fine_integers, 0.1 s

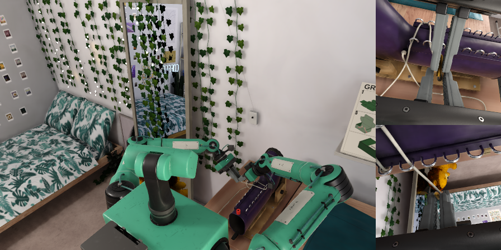R 636 83 934, 0 66 -75, -100 1 0, 6. L 636 105 921, -1 -75 -66, -100 1 1, 16. Base. Camera -308 -469 1903, 63 58 -51, 63 -77 -10
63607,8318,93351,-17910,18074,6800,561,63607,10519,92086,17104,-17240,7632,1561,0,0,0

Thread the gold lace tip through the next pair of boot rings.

63609,8329,93356,-17911,18071,6800,0,63606,10518,92083,17105,-17239,7632,0,9,7,0
